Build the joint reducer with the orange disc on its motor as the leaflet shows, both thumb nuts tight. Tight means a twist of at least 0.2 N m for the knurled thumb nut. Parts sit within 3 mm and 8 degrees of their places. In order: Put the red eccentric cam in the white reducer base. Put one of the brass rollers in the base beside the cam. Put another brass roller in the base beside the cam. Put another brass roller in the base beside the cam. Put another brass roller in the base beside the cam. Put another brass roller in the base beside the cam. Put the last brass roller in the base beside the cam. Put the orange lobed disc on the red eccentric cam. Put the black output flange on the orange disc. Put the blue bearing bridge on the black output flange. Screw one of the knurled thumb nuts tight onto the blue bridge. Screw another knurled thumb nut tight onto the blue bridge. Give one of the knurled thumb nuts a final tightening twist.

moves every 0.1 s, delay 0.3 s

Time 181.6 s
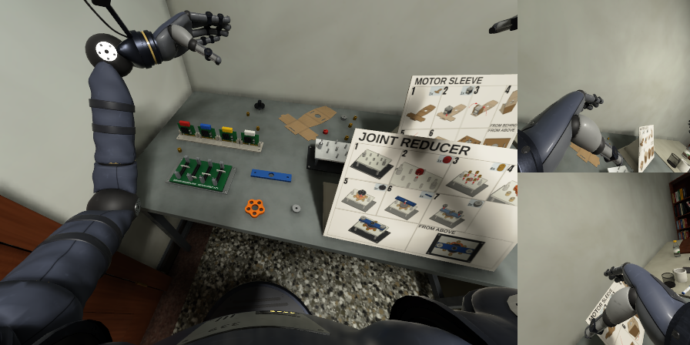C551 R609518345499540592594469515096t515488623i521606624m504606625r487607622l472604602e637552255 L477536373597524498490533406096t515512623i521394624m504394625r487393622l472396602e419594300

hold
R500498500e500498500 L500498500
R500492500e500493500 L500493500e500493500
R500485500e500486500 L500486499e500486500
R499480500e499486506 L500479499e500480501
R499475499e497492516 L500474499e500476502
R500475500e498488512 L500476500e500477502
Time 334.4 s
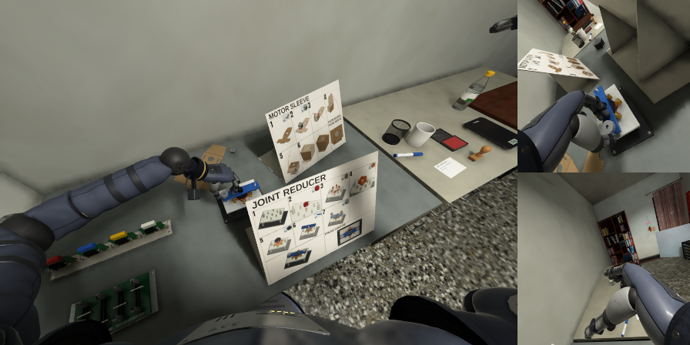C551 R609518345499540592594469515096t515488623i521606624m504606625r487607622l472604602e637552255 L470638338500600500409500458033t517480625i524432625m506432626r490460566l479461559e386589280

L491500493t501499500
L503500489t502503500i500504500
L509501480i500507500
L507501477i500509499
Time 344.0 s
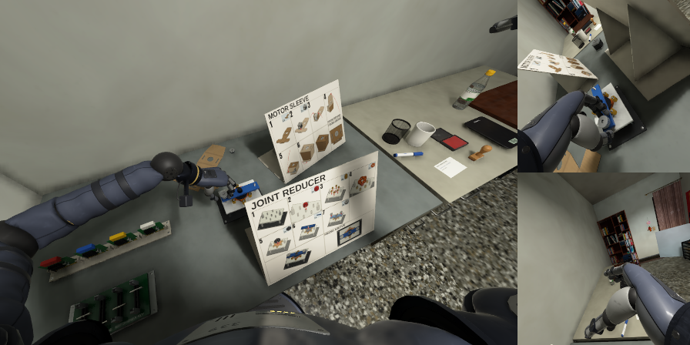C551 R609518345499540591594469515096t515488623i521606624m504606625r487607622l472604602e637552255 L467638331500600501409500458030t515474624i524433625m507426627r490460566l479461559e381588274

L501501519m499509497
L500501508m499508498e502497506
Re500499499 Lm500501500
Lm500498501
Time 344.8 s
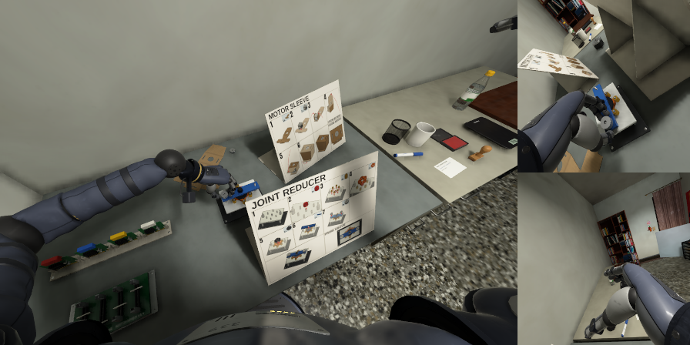C551 R609518345499540592594469515096t515488623i521606624m504606625r487607622l472604602e637552255 L468638336500600500409500458027t515474624i524432625m506433625r490460566l479461559e383587278

Lt500496500i500499500
Lt501495499i499505499m500503500
Lt502481494i498513497m500509497r500500498l500499498
Lt503475490i498517495m500513495r500500497l501500497
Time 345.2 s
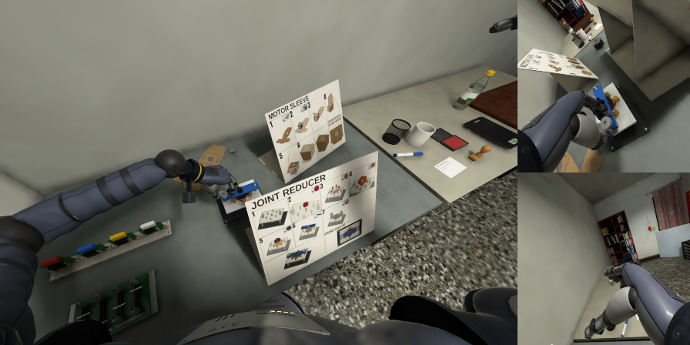C551 R609518345499540592594469515096t515488623i521606624m504606625r487607622l472604602e637552255 L468638336500600500409500458023t515471624i524435626m506432625r490460566l479461559e383587278

Lt502480492i498515495m500509496
L500500500500501500500t503477491i497516494m499509496r500500497l501500497
L500500500500505500500r500500497
L500499500500509501500i497515495l500500498
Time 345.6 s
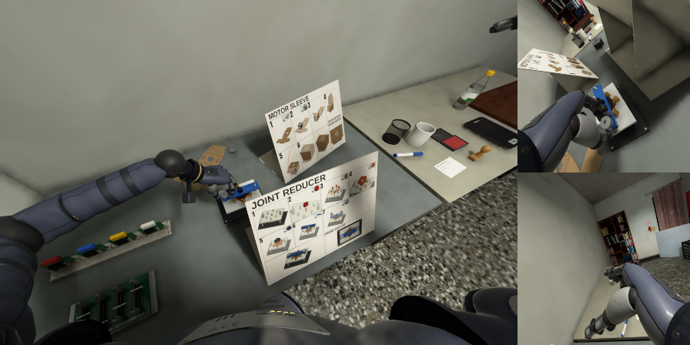C551 R609518345499540592594469515096t515488623i521606624m504606625r487607622l472604602e637552255 L468638336500600500409500458018t514468624i525436626m506436624r490460564l479461557e383587278

L500499500500510501500r500500497l500500498
L500500500500511500500
L500500500500511500500m501507497r500499497l500499498
L500499500500511500500
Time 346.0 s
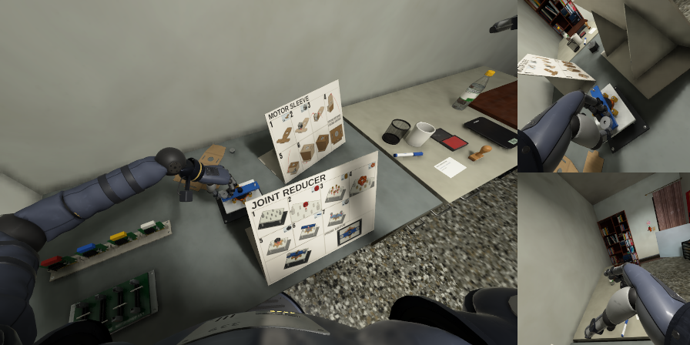C551 R609518345499540592594469515096t515488623i521606624m504606625r487607622l472604602e637552255 L468639336500600500406500467017t515468624i524436626m505436624r490460561l479461555e384587279

L500499500500511500500t502474490i497517494m501509497l500499498
L500500500500511500500t501471487i497519493m500511496r499499498
L500500500500511500500t501467485i496521492m500512495l500499499
L500500500500511500500
